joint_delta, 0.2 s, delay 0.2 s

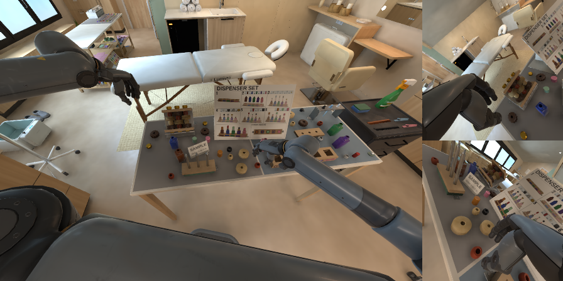R joints 17 58 -41 116 53 -48 1, 509 -168 927, 0 0 -100, 67 74 0, 44, tips 17 16 124, 26 77 125, 6 77 125, -15 77 121. L joints 76 115 -79 127 86 -45 32, 525 394 1189, 0 0 -100, -100 7 0, 26, tips 16 -25 124, 25 -68 125, 6 -68 125, -15 -69 121. Torso joints 775. Base. Camera 124 13 1522, 60 10 -79, 17 -99 0

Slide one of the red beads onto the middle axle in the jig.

R486493492500479509505499t500500500i500500500m500500500r500500500 L500500500500500500500499t500499500i500501500m500500500r500500500 B500500500
